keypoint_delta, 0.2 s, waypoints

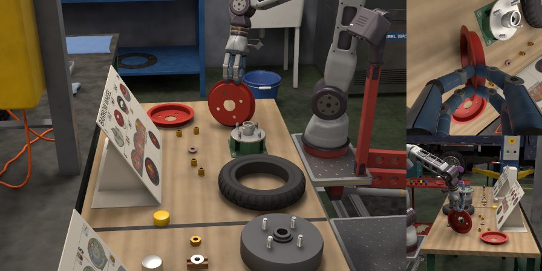R 94 695 1759, -15 92 -37, -33 -40 -86, 0, tips 18 -5 145, 18 8 145, -18 8 145, -18 -5 145. Base. Camera 866, 0 46 89, 100 1 0

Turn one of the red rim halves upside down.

R520526553487481460488474464t500519489i500470481m500472483r500530480 B500500500
